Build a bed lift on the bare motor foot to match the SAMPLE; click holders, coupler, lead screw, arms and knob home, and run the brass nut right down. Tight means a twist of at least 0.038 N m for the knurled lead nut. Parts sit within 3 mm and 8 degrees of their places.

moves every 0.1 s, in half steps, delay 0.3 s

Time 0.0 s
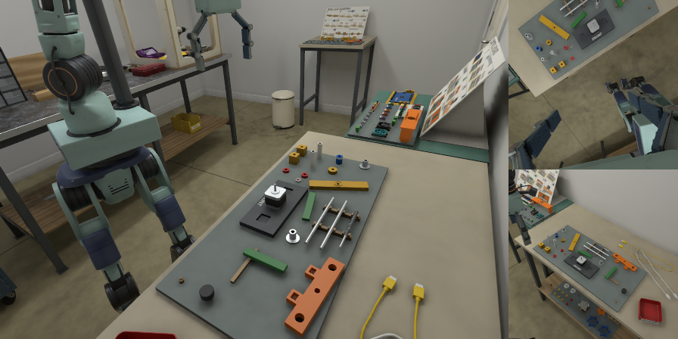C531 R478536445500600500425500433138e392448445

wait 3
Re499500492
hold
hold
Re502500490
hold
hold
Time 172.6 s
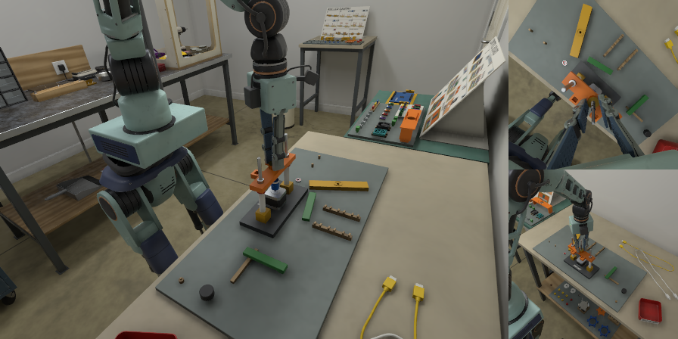C531 R506576389501600500534500406025e437455411

R500502500500578500500
R500502500500546500500
R500502500500516500500
hold
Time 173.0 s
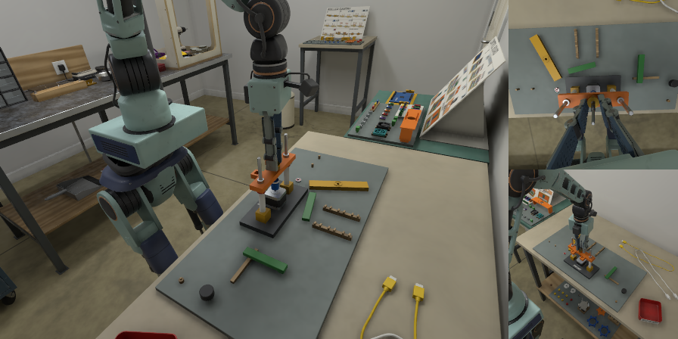C531 R506576389501600500461500408025e439454414

hold
R500502500500518500500
R500502500500538500500
R500502500500544500500
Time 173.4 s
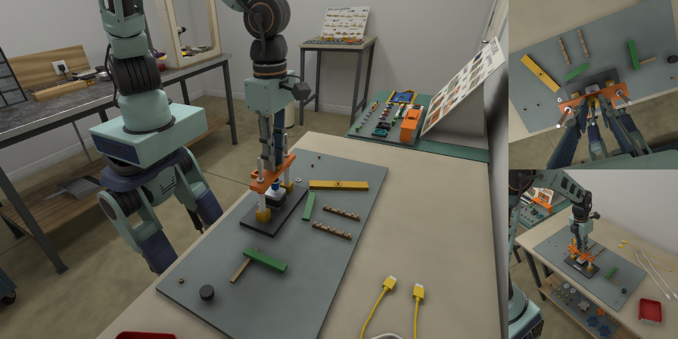C531 R506576389501600500442501419025e440454415

R500502500500544500500
R500502500500546500500
R500502500500546500500
R500502500500546500500
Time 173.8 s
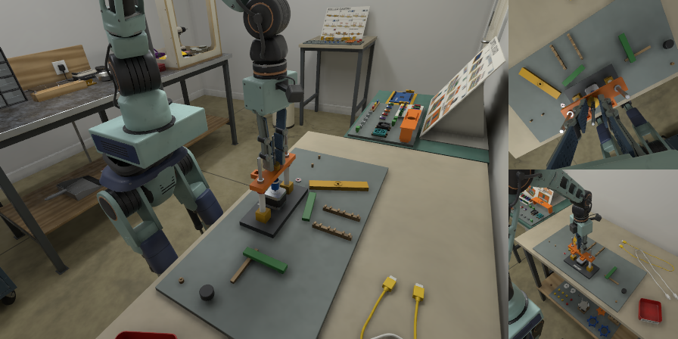C531 R506577389501600500425501433025e440454416

R500502500500542500500
R500502500500532500500
R500502500500522500500
R500502500502516500500
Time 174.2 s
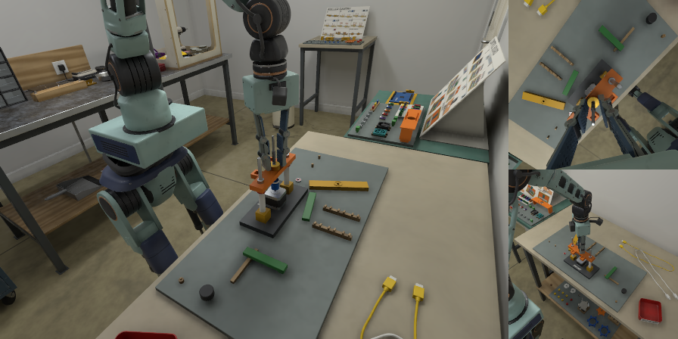C531 R506577389501600500407501463025e441453418

R500502500500514500500
R500502500500514500500
R500502500500518500500
R500502500500528500500
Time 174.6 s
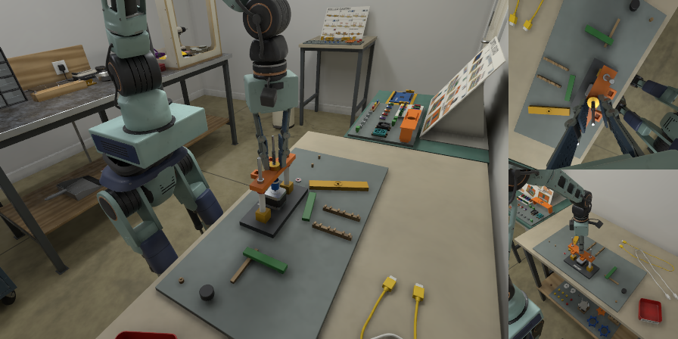C531 R506577389501600500402501482025e442453419

R500504500500538500500
R500502502500532502500
R500502500500522502500
R500502500500516500500
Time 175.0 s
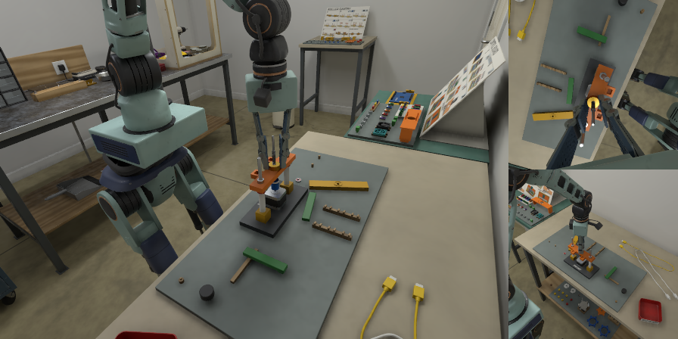C531 R506577389501600500400501497025e442453419

R500502500500514500500
R500502500500516500500
R500502500500518500500
R500502500500528500500
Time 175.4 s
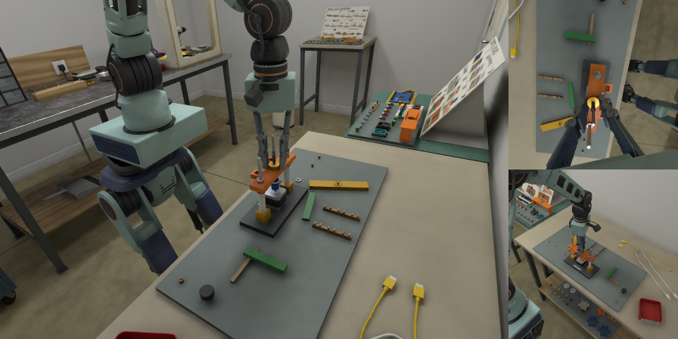C531 R506577389501600500402501518025e443453420

R500502500500540500500
R500502500500546500500
R500502500500544500500
R500500500500488500500
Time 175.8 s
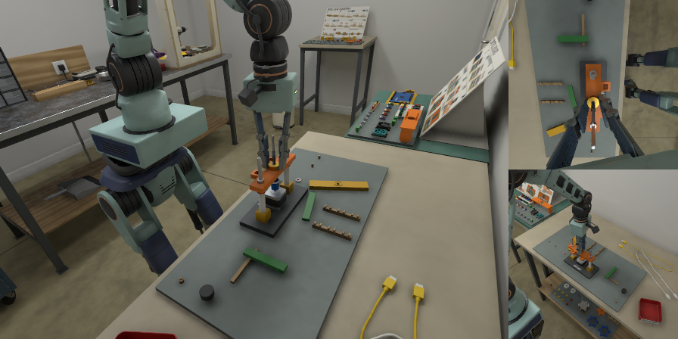C531 R506577389501600500405501532025e443453420

hold
hold
hold
hold
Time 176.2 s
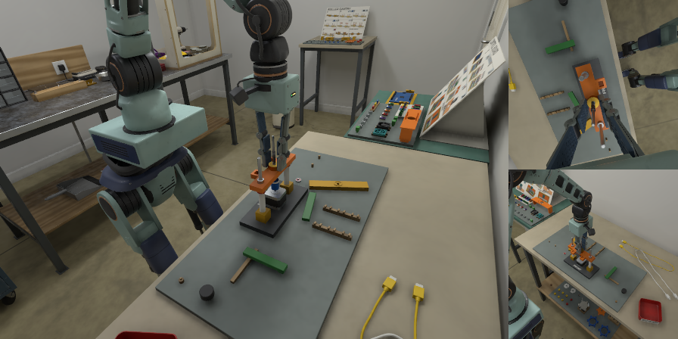C531 R506577389501600500410501543025e443453421

R500500500500522500500
R500500500500546500500
R500502500500556500500
R500502500500556500500
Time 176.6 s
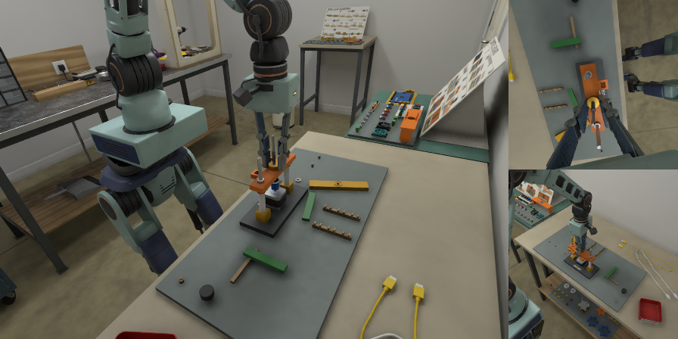C531 R506577389501600500412501548025e444453421

R500500500500546500500
R500500500500536500500
R500500500500522500500
hold
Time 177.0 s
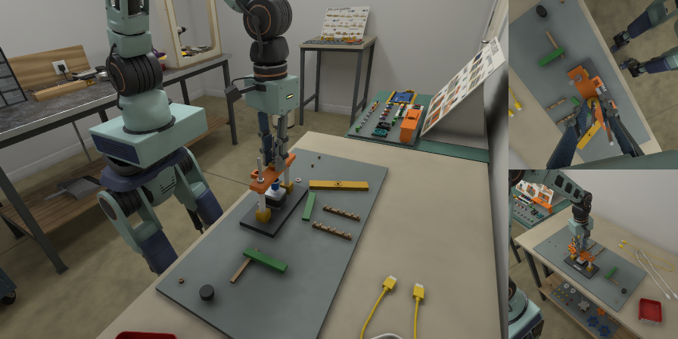C531 R506577389501600500435500576026e444453422

hold
R500500500500500500515
R500500500500500500507
hold
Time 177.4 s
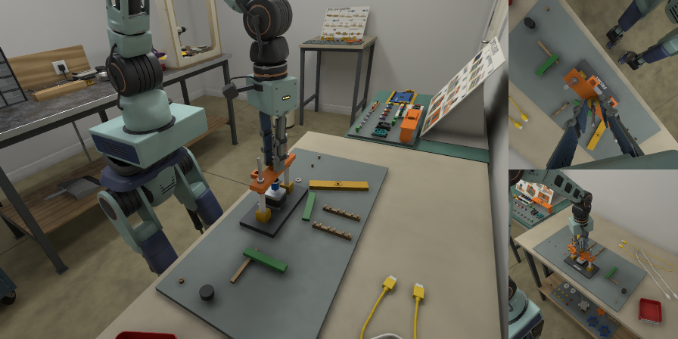C531 R506577389501600500446500584025e445453423

hold
R500496500
R500478500
R500456500
